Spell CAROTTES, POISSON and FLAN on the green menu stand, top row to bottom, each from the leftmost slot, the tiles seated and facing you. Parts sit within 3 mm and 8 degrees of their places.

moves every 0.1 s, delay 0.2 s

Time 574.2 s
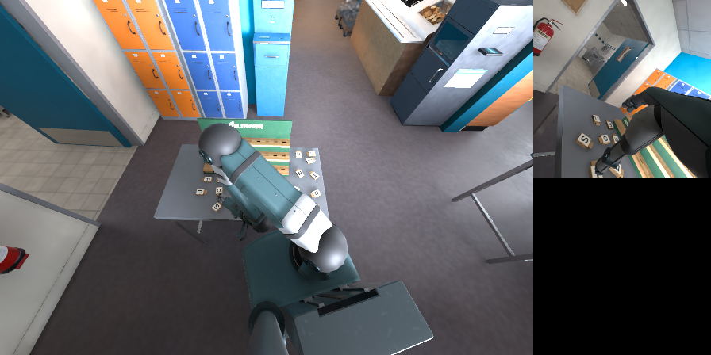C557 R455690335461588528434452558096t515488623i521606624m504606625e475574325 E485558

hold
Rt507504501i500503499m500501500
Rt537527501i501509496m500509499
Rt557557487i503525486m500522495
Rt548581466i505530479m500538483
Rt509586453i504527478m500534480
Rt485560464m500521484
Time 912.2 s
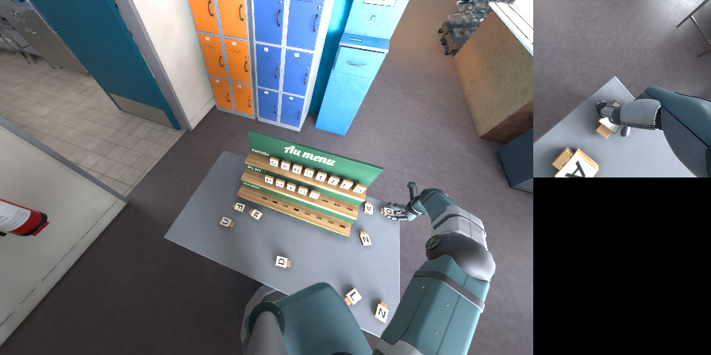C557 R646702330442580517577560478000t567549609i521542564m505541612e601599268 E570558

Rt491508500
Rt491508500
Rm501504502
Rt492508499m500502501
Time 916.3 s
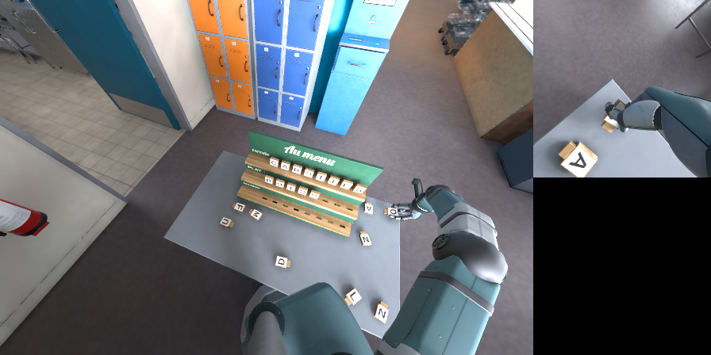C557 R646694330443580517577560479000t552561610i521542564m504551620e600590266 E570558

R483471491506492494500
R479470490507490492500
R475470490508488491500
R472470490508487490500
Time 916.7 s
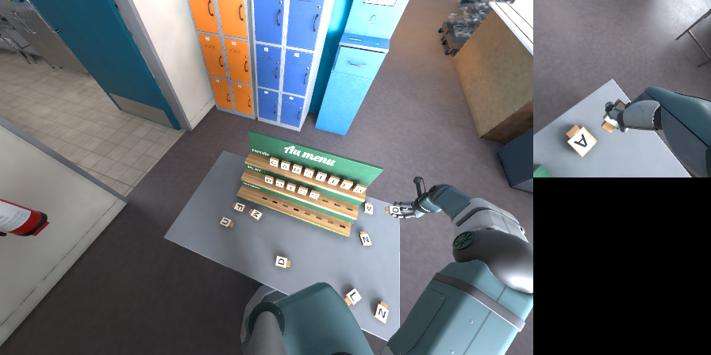C557 R641683327447583518583555491000t552561610i521542564m504551620e594571262 E570558

R469471491508486490500
R467472492509485489500
R465473494509484488500
R462475496510483487500
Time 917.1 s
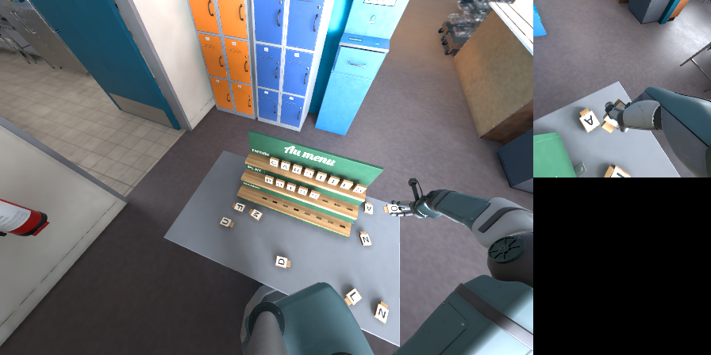C557 R629671323456588519590542513000t552561610i521542564m504551620e583552254 E570558

R460477498510482486500
R458478500510481485500
R456480502510480485500
R454483504510480484500
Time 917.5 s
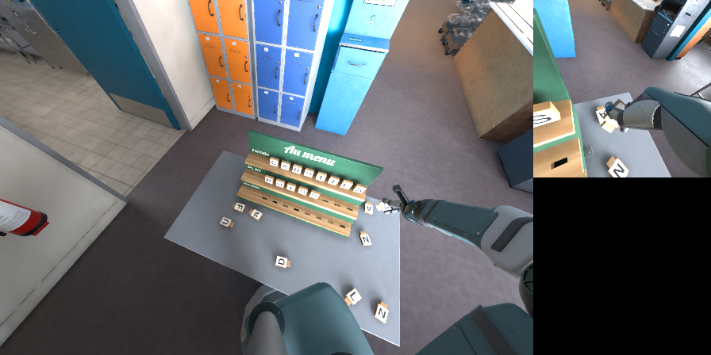C557 R615661321470593522589519541000t552561610i521542564m504551620e571540246 E570558

R452486507511480484500
R451488509511480484500
R451491510511480484500
R450494512512480483500
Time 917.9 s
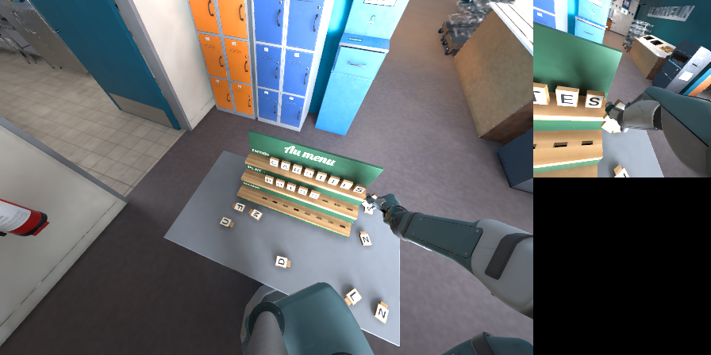C557 R597654323485594530575491566000t552561610i521542564m504551620e561535242 E570558

R450497515512480483500
R451501517512481484500
R454504519512483485500
R459508520511485487500
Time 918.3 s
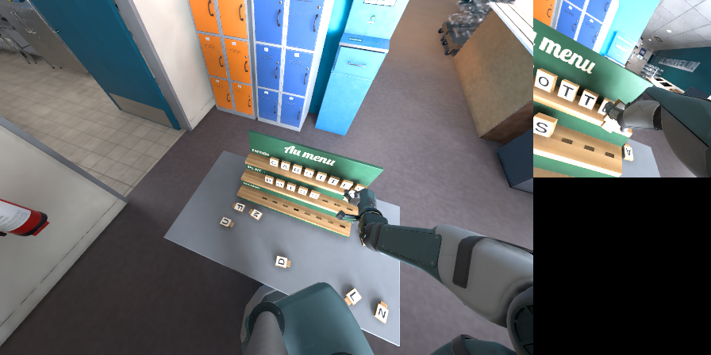C557 R578651329498590543548463580000t552561610i521542564m504551620e556536246 E570558

R469510518509489491500
R480511515506493494500
R490507509
R496503504
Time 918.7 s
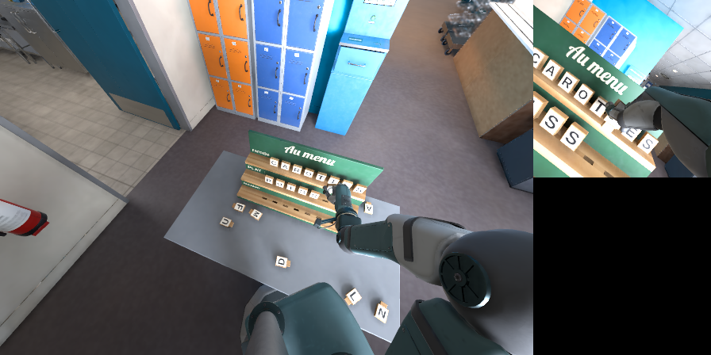C557 R564654336504583555525446580000t552561610i521542564m504551620e553543257 E570558

R499500501501500500500
R499500500
hold
B499500499
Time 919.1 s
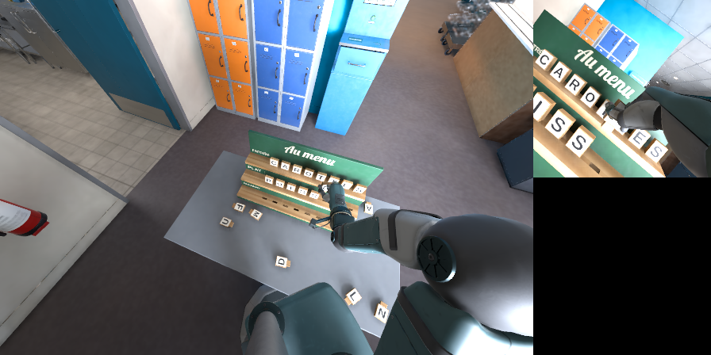C557 R563655338504582557522444580000t552561610i521542564m504551620e553544259 E570558

B493500492
B481500481
R499499499500500500500 B467501472
R498499499 B454501467
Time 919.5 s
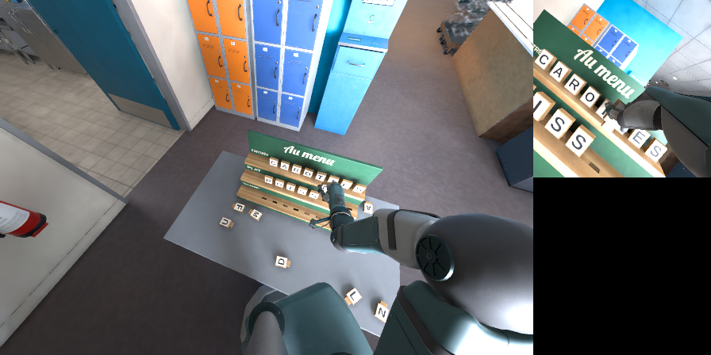C557 R562656338504582557522444580000t552561610i521542564m504551620e552544258 E570558

B444501459
B439501452
R501499499 B437501448
B438501446
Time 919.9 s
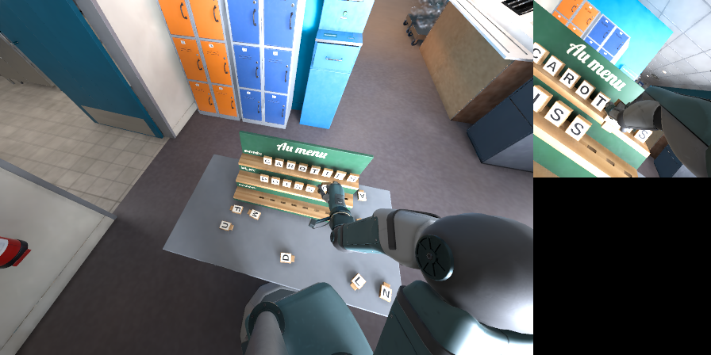C557 R562656338504582557522444580000t552561610i521542564m504551620e551544257 E570558

B444501449
B453500456
R502501501 B463499467
R501501501 B477499478
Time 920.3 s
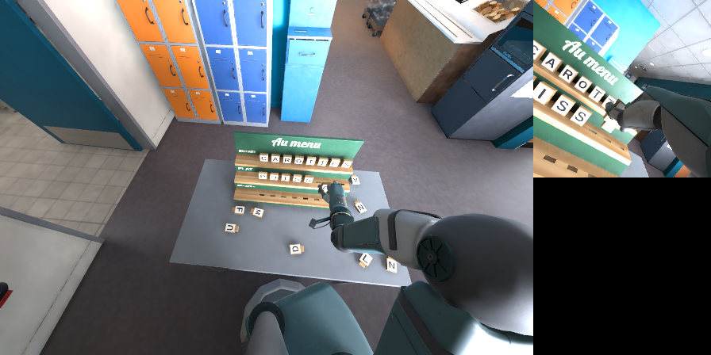C557 R563655338504582557522444580000t552561610i521542564m504551620e552544258 E570558

hold
R501501501
hold
hold
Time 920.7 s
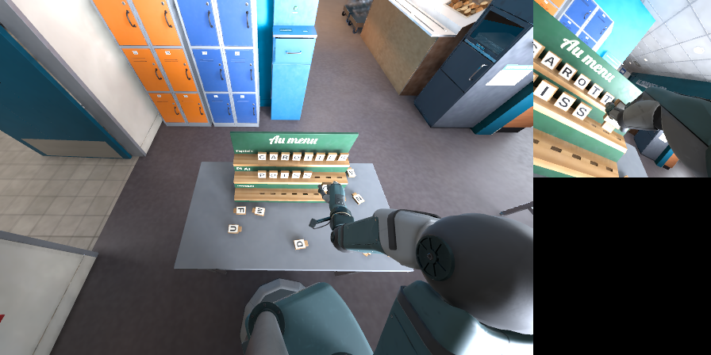C557 R563655338504582557522444580000t552561610i521542564m504551620e554544259 E570558

hold
hold
hold
hold
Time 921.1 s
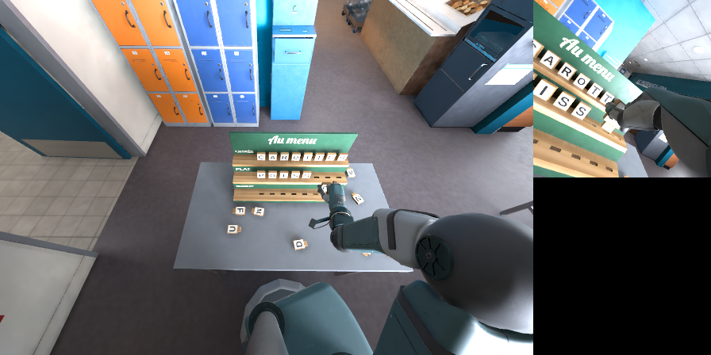C557 R562656338504582557522444580000t552561610i521542564m504551620e553544259 E570558

hold
R501504509 B500500500
R503508520
R504513530
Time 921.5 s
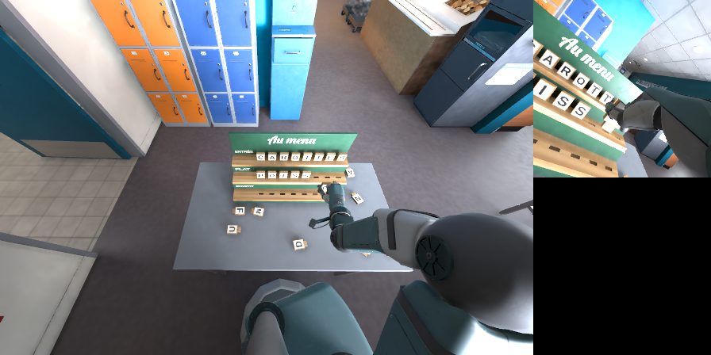C557 R562656338504582557522444580000t552561610i521542564m504551620e553545260 E570558

R504514536
R504515538500499500500
R504514535
R503512528
